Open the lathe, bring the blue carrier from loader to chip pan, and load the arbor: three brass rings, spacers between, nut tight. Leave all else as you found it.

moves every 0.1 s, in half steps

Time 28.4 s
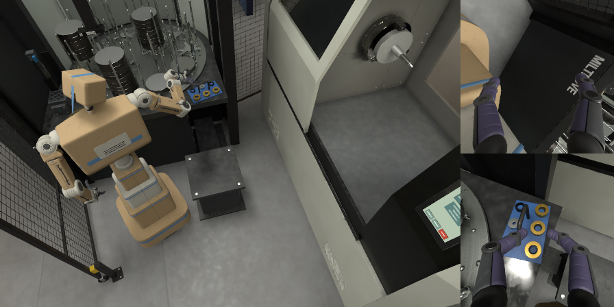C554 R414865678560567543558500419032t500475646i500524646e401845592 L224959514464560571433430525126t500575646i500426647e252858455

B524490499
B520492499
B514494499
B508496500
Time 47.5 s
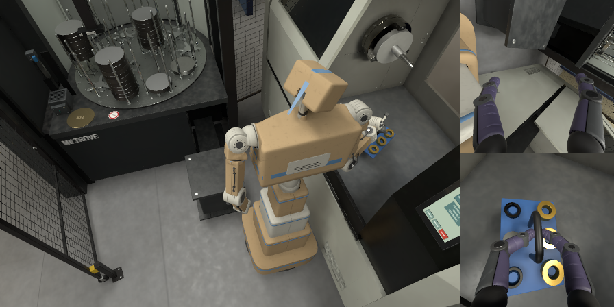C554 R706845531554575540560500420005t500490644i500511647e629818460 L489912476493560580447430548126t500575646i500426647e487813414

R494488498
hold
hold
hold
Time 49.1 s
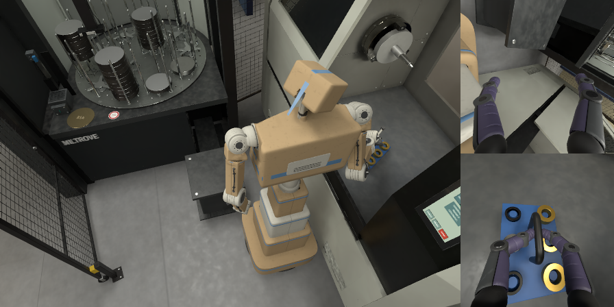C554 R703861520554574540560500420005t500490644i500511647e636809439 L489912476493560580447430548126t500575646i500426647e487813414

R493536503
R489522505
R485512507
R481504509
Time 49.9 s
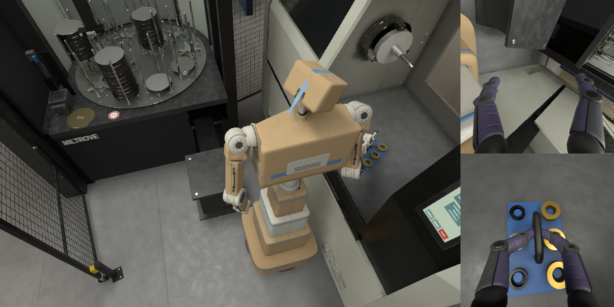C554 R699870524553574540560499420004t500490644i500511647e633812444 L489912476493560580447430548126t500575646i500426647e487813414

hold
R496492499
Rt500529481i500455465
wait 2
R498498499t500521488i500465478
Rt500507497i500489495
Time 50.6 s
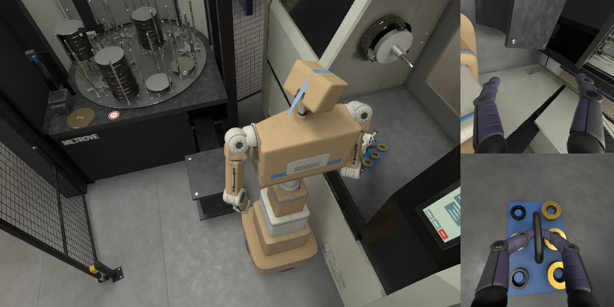C554 R699871525553574540561499420004t500490644i500510647e633812445 L489912476493560580447430548126t500575646i500426647e487813414

Rt500499500i500501500
Rt500497500i500503500
Rt500496500i500506500
Rt500490500i500512499
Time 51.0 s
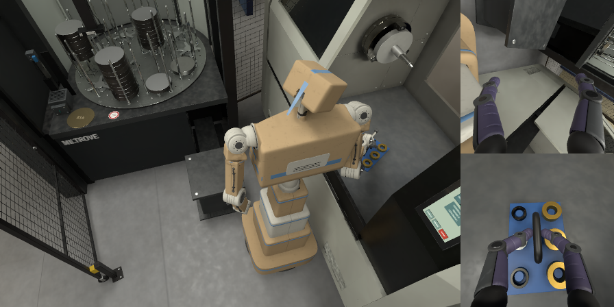C554 R699871525554574540560500420012t500485645i500513647e633812445 L489912476493560580447430548126t500575646i500426647e487813414

Rt500488500i500510499
R497500500t500493501i500506500
Rt500500501i500501500
hold
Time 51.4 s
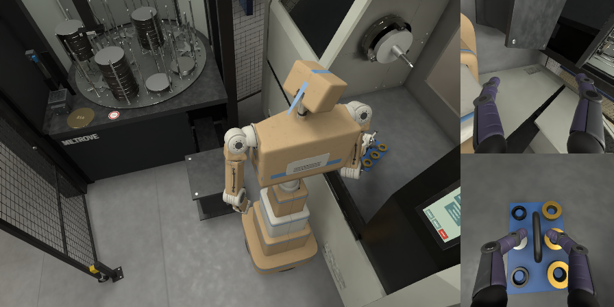C554 R699871524553574540560500420031t500475646i500523647e633812445 L489912476493560580447430548126t500575646i500426647e487813414

R497494500t500493500i500508500
R500474500t500490500i500510500
R500454497t500495500i500506500e510490483
R496450485499492502500t500488500i500513500e517478463
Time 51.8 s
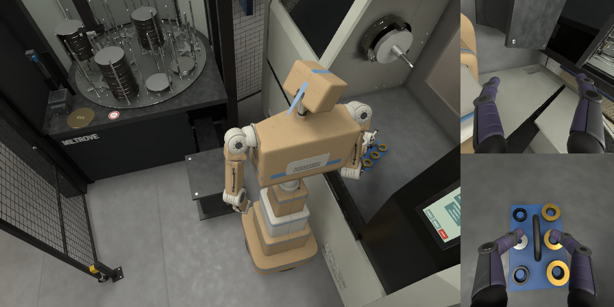C554 R699867524553574540560500420044t500469646i500529647e633811443 L489912476493560580447430548126t500575646i500426647e487813414

R492460470499482502500t500488500i500512500
R489480453496474502500
R485498445495468504500
R484506442497466505500
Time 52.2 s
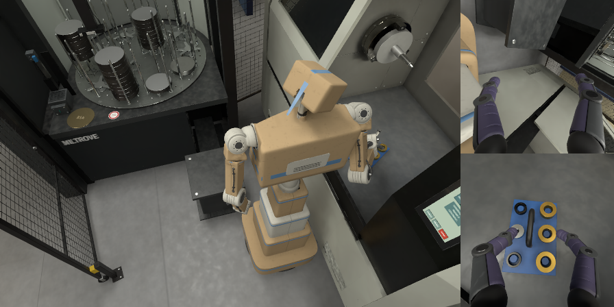C554 R697861517547576545571499429067t500458646i500541647e638802431 L489912476493560580447430548126t500575646i500426647e487813414

R483508444495466507500
R483508441495464507500
R483512444495466507500e509460467
R487532456497474505500
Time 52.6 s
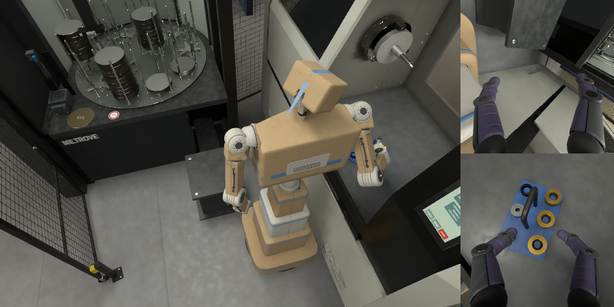C554 R692864504530579553587500451068t500457646i500542647e642792421 L489912476493560580447430548126t500575646i500426647e487813414

R491550471498482503500
R496554488
R498544499
R499524502498500499500
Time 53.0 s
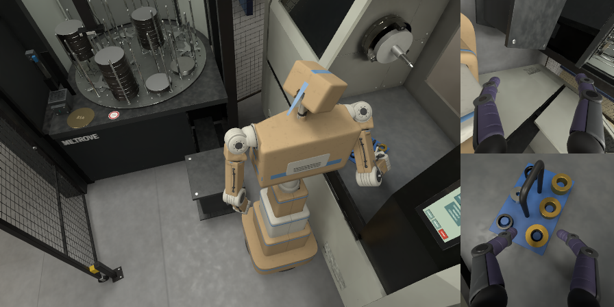C554 R691874500525580555591501458068t500457646i500542647e642794423 L489912476493560580447430548126t500575646i500426647e487813414

hold
hold
hold
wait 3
R499500504
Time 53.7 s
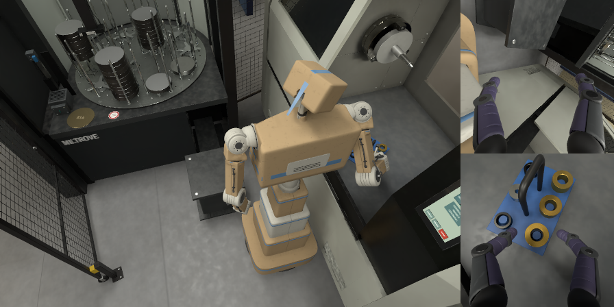C554 R691875500525580555591500458068t500457646i500542647e641794423 L489912476493560580447430548126t500575646i500426647e487813414

R501502506
hold
hold
hold
R499516502
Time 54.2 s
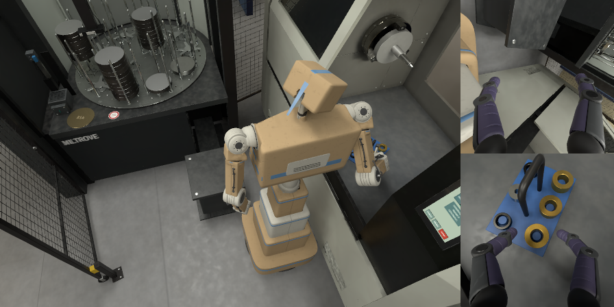C554 R691876500525580555591500458068t500457646i500542647e642795424 L489912476493560580447430548126t500575646i500426647e487813414

R500534503
R500544503
R500542503
R499538502
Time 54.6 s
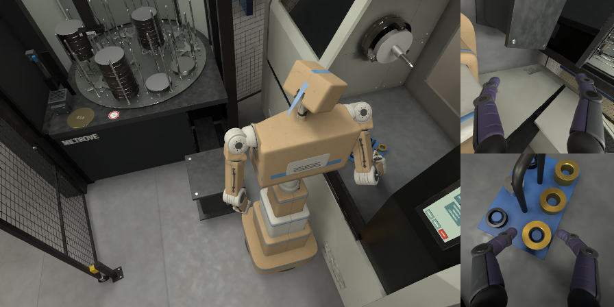C554 R692884501525580555591500458068t500457646i500542647e642799428 L489912476493560580447430548126t500575646i500426647e487813414

R497532500500500500500
R499518502
hold
hold
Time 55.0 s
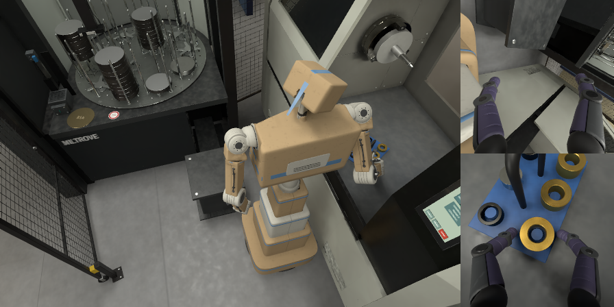C554 R692889501525580555591500458068t500457646i500542647e642801430 L489912476493560580447430548126t500575646i500426647e487813414

Rt500506500i500494500
Rt500501500i500499500
Rt500510499i500485498
Rt500505500i500495500
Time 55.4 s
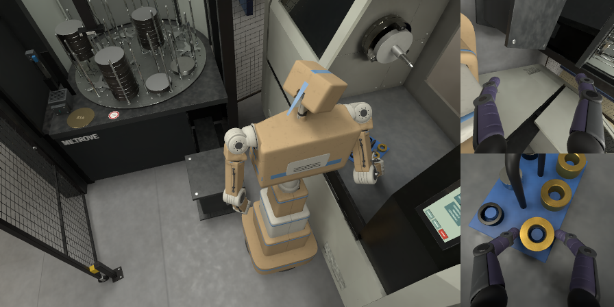C554 R692889501525580555591500458060t500461646i500538647e642801430 L489912476493560580447430548126t500575646i500426647e487813414

Rt500505500i500495500
Rt500507499i500490499
Rt500521495i500469491
Rt500533488i500453479
Rt500536486i500450475
Rt500537485i500449474
Rt500536486i500449475
hold
R500498500
R500494500
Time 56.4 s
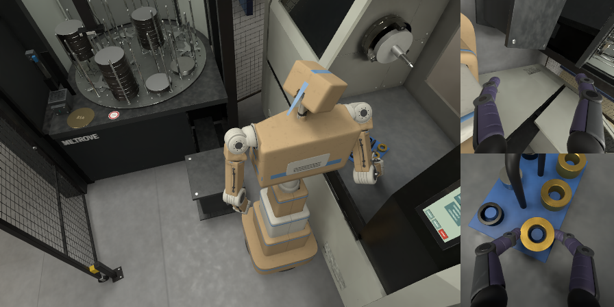C554 R692889501525580555591500458050t500466645i500533646e642801430 L489912476493560580447430548126t500575646i500426647e487813414

R499470502
R500442503t500535487i500450476
R507418510507500500500
R513406519518498503500
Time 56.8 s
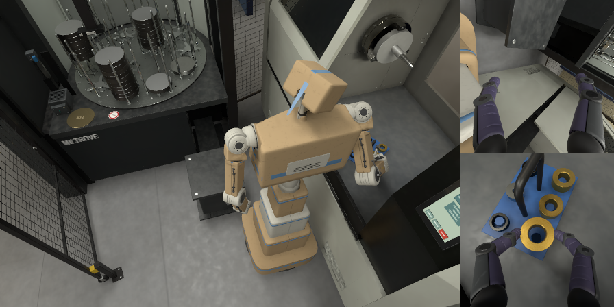C554 R693876502525578557591502458050t500466645i500533646e642797426 L489912476493560580447430548126t500575646i500426647e487813414

R526400533529496504500
R535406544535494503500
R539408549538494502500e525494503
R539406549539494503500e520504509
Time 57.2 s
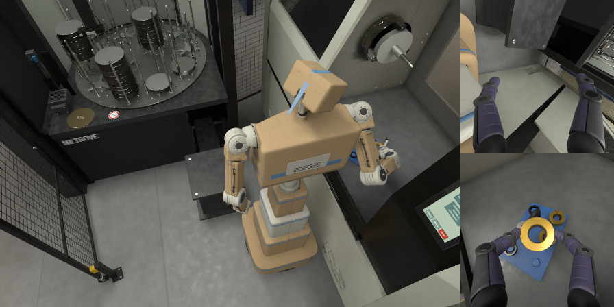C554 R699859510521564574592512463050t500466645i500533646e647793424 L489912476493560580447430548126t500575646i500426647e487813414

R537408548541494505500
R539408549541496505500
R539408549539496503500
R537408551539496503500
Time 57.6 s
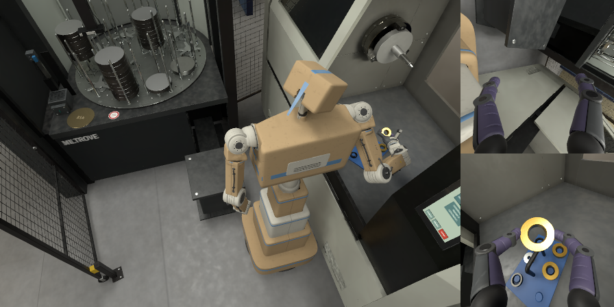C554 R708840520517541589593524471050t500466645i500533646e653794427 L489912476493560580447430548126t500575646i500426647e487813413

R537408551539494503500
R537408551539494503500
R537408551539496503500
R537406551539496503500
